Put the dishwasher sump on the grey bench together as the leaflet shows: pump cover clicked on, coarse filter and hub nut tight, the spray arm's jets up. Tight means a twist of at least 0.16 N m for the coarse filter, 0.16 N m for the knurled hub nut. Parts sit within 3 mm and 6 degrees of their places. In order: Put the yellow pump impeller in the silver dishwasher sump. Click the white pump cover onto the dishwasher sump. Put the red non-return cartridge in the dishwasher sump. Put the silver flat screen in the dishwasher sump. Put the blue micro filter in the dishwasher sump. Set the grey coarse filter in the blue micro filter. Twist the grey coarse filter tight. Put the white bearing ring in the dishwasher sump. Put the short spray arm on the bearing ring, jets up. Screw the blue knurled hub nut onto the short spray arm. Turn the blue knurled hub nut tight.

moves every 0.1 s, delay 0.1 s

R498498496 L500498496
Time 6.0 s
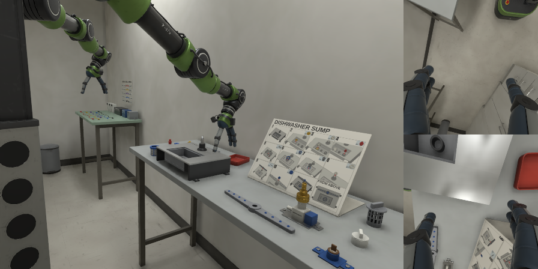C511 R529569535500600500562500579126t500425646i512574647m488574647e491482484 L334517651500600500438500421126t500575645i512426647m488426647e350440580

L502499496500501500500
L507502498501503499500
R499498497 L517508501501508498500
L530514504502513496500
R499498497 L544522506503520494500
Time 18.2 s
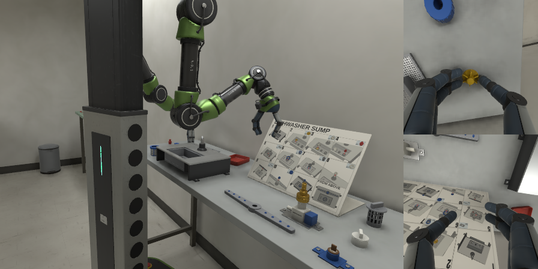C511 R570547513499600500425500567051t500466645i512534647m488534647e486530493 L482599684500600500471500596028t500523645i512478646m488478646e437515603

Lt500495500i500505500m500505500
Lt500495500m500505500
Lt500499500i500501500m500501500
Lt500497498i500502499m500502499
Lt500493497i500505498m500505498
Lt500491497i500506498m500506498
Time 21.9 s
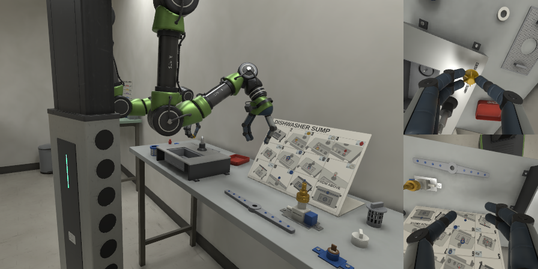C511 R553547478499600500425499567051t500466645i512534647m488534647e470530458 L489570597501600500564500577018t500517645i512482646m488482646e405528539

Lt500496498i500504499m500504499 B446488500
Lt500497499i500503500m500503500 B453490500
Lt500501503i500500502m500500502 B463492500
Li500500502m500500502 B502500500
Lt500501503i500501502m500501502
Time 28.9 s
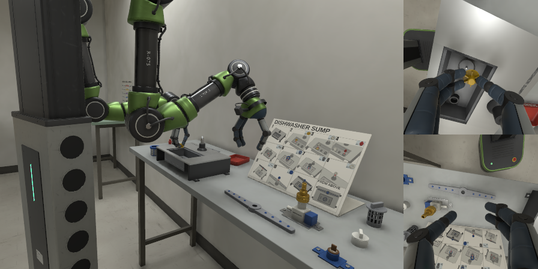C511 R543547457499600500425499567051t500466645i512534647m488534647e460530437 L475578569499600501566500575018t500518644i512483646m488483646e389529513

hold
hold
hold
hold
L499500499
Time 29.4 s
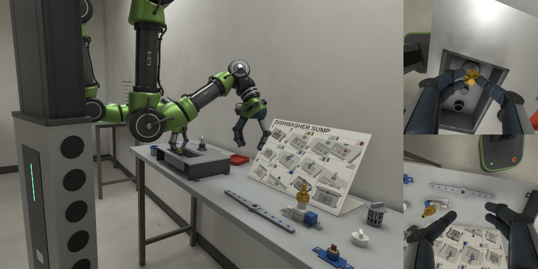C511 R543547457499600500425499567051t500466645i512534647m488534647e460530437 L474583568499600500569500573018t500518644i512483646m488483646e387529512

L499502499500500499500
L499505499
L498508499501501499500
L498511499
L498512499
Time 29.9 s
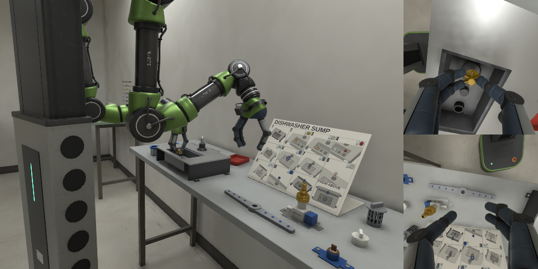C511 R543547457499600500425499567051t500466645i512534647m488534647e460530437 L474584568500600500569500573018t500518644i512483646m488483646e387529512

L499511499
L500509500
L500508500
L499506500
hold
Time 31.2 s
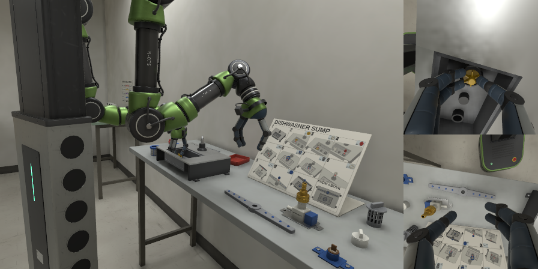C511 R543547457499600500425499567051t500466645i512534647m488534647e460530437 L474590568500600501569499572019t500519645i512483646m488483646e387529512

hold
L499499500t500501500
Li500497500
Li500497500
Li500497500
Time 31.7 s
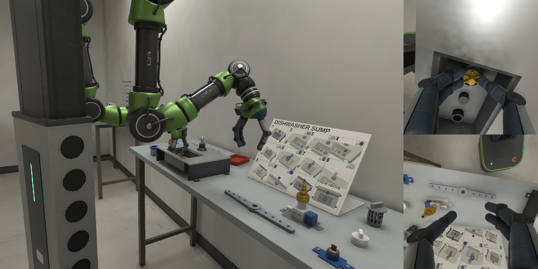C511 R543547457499600500425499567051t500466645i512534647m488534647e460530437 L474590568500600501569499572023t500521645i512482646m488480646e387529512

Li500496500
hold
hold
Li500496501
hold
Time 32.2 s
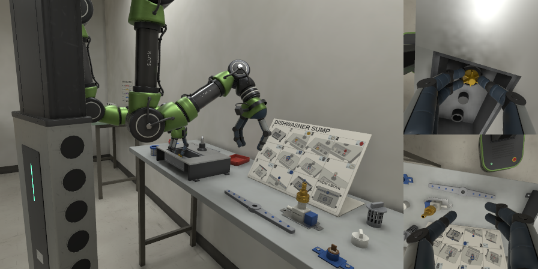C511 R543547457499600500425499567051t500466645i512534647m488534647e460530437 L474590568500600501569499572023t500521645i512481645m488480646e387529512

Li500495501
hold
hold
L498498499t500502500i500493501m500498500
L498497499
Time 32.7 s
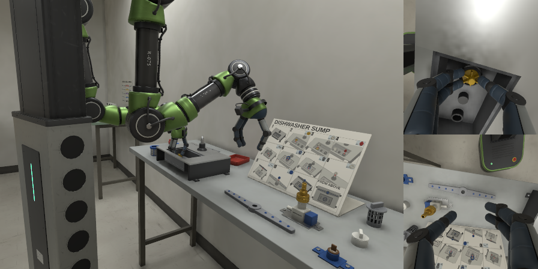C511 R543547457499600500425499567051t500466645i512534647m488534647e459530437 L474590568500600501569499572024t500521645i512481646m488480646e387529512

L498495499i500492501
L498494498
L498491498
L498490499i500494501
L498492499
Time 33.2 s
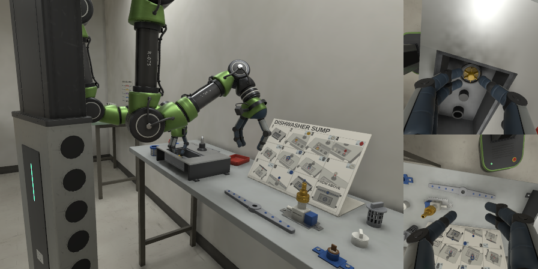C511 R543547457499600500425499567051t500466645i512534647m488534647e459530437 L474587568500600501569499572028t500523645i512477646m488478646e386529511

hold
Li500497501
hold
Li500499501
Li500499500
R503501496t500508500i500492500m500492500 L499494499i500500499
R512504490500499500500t500511500i500488500m500488500 L499484500
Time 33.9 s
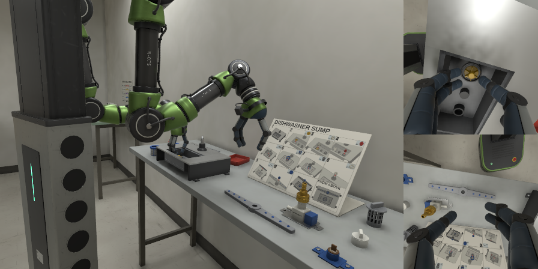C511 R543547457499600500425499567051t500466645i512533647m488533647e460530437 L474586568500600501569499572029t500523645i512475647m488478646e386529511

R525507480500497500500t500511500i500488500m500488500 L496471501500498499500i500501500
R538511471500495500500t500503499i500497499m500497499 L491458504500494499500t500501500m500499500
R549514463500495499500t500509497i500492498m500492498 L481452509500488500500t500502500
R556517458500494499500t500501500i500498500m500498500 L467450516500480500500m500498500
R560518454500494499500t500509498i500492498m500492498 L454456523500472501500m500499500
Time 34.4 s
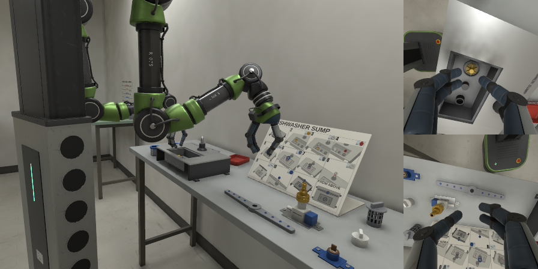C511 R556551447499600500422499563025t500479644i512521646m488521646e468530440 L470572569501600501563499577030t500524645i512476647m488477646e385530511

R562519453500493499500t500498502i500500501m500500501 L444465527500466500500
R562519452499493499500t500503500i500497500m500497500 L438474530500462501500
R562519452499493498500t500508497i500493498m500493498 L435481532500460501500t500500501
R562521453499493498500t500498501i500502501m500502501 L433486533499458501500
R562523453500494498500 L432490534500458501500
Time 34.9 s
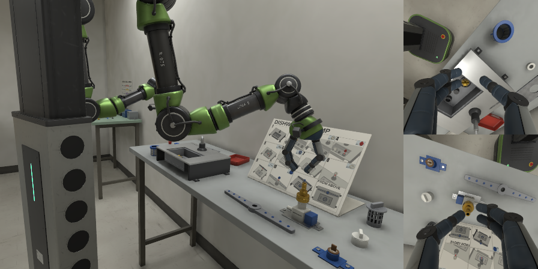C511 R582559429499600500417499555012t500485643i512515645m488515645e487527439 L448560581501600501520499598031t500525645i512476647m488476646e381530509

R561528455500494499500 L432492534500458501500
R558532456500494499500 L432493534500458501500
R551538461499494498500 L435493532500460501500
R541543468499495498500 L440494529500464501500
R528543478 L449495525500470501500
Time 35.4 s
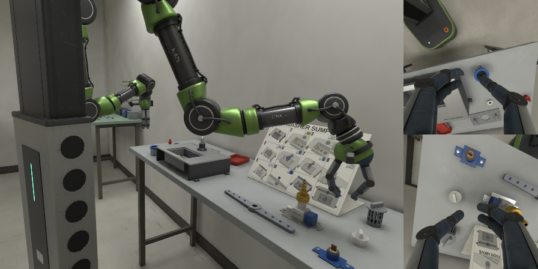C511 R606573412499600500412499548024t500479645i512520647m488520647e508520433 L421556593501600500463500593031t500525646i512476647m488476646e381530511

R515539488 L459496520500476501500
R506529495 L472497514500483501500
L484499508
L492500503
R499501500
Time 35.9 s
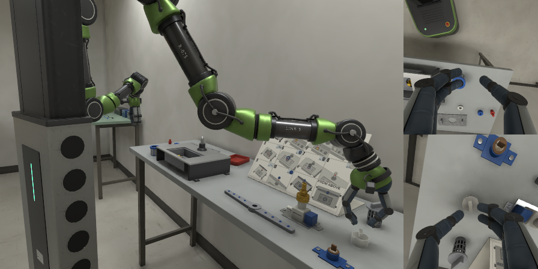C511 R612585408499600500411500546024t500479645i512520647m488520647e512517431 L409555600501600500440500580031t500525646i512476647m488476646e382530514

hold
hold
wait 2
L498500500
R498498501 L498501500
hold
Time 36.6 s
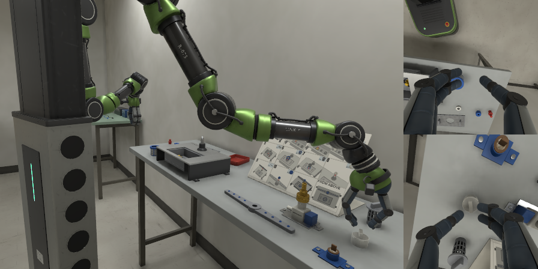C511 R612586408500600500411500546024t500479645i512520647m488520647e512517431 L408555600500600500439500579031t500525646i512476647m488476646e382530514

hold
hold
R499505499501499500500
R498511498
R498515497
R498514498500499500500
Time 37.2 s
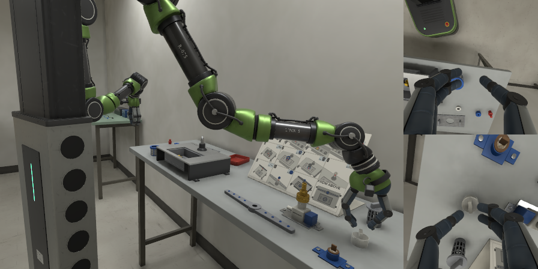C511 R612588408500600500411500546024t500479645i512520647m488520647e513517431 L408555600500600500439500579031t500525646i512476647m488476646e382530514

R499512499
R499509500
hold
hold
hold
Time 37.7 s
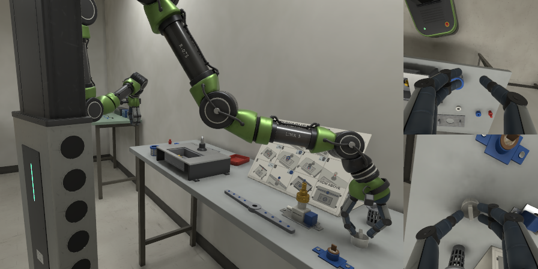C511 R612592408500600500411499545024t500479645i512520647m488520647e514517431 L408555600500600500439500579031t500525646i512476647m488476646e382530514

hold
Rt500505500i500495500m500495500
hold
Rt500505500i500494500m500494500
Rt500505500i500494500m500494500
Rt500505500i500494500m500494500
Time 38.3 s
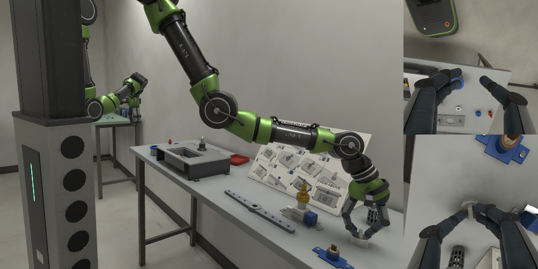C511 R612593408500600500411500545012t500484645i512514647m488514647e514517431 L408555600500600500439500579031t500525646i512476647m488476646e382530514

Rt500505500i500494500m500494500
Rt500505500i500494500m500494500
Rt500501500i500497500m500497500
Rt500504498i500497498m500497498
R499500500t500507496i500494497m500494497
Rt500511495i500493496m500493496
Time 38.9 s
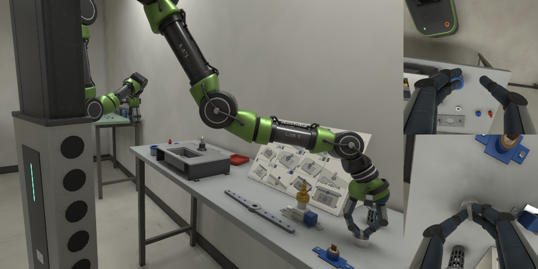C511 R612593408500600500411500545005t500488646i512510647m488509647e514517431 L408555600500600500439500579031t500525646i512476647m488476646e382530514

Rt500510496
R498493500i500493497m500493497
R498482500
R498466500
R497450501
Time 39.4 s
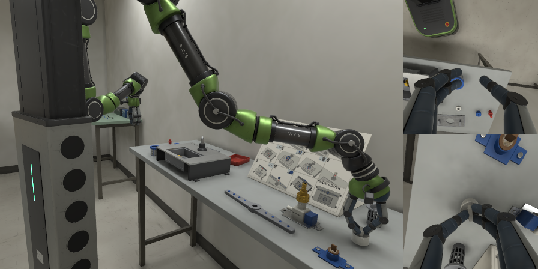C511 R612588408500600500411500545003t500489645i512509646m488509646e512517431 L408555600500600500439500579031t500525646i512476647m488476646e382530514

R493439506500499500500
R486433515500497500500
R476436527500495500500
R467444539500493500500
R458457549500491501500
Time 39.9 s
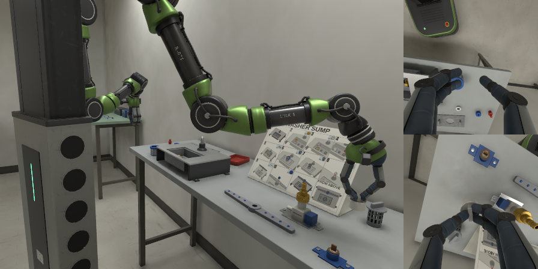C511 R607566413501600500409501542003t500489645i512509646m488509646e507520433 L408555600500600500439500579031t500525646i512476647m488476646e382530514

R452470555501489501500
R449482559501488501500
R447491560501488501500
R447498561500488501500
R447502561500488501500
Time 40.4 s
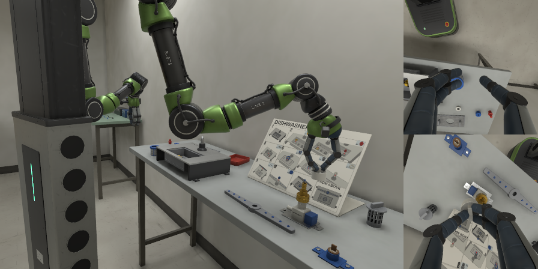C511 R586556438501600500403501526003t500489645i512509646m488509646e487528440 L408555600500600500439500579031t500525646i512476647m488476646e382530514

R447505562501488501500
R447506562501488501500
R447507561501489500500
R447507561501489500500
R448506561501488500500
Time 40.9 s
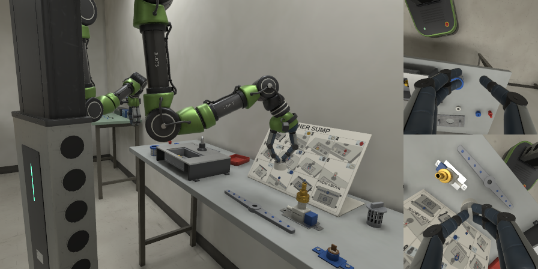C511 R565558463501600500401501510003t500489645i512509646m488509646e468530440 L408555600500600500439500579031t500525646i512476647m488476646e382530514

R448506561501488501500
R448507561500488501500
R448507561500488501500
R448507561501488500500
R447507561501488500500
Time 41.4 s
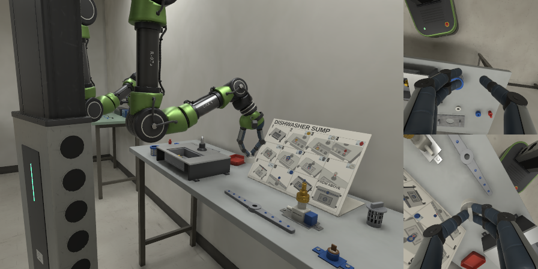C511 R544561487501600499400501493003t500489645i512509646m488509646e461530435 L408555600500600500439500579031t500525646i512476647m488476646e382530514

R447506561501488501500 L499499499
R447507561501488501500
R448507561501489501500
R448507561501489501500
R448506562501488501500
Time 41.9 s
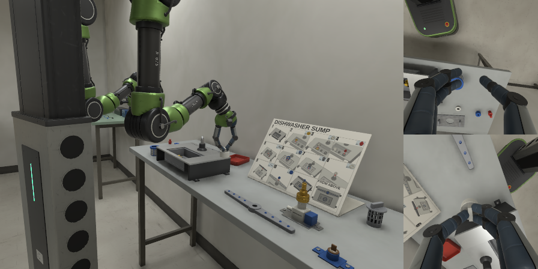C511 R522563512501600500403501478003t500489645i512509647m488509646e464530435 L408555600500600500439500579031t500525646i512476647m488476646e382530514

R447506562501488501500
R448506562501488500500
R447507562500488501500
R448507561500488501500
R447507562501488501500
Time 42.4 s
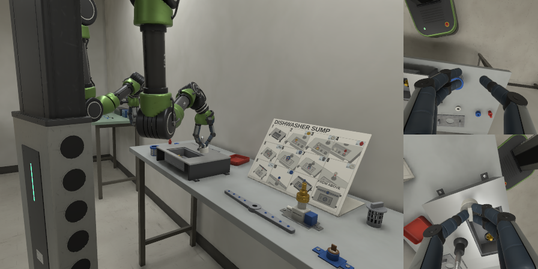C511 R501566536501600499408500461003t500489645i512509647m488509647e468530447 L408555600500600500439500579031t500525646i512476647m488476646e382530514

R448508561501488501500
R448510561501488500500
R451512558501489500500
R455515552501490500500
R463517541501492501500
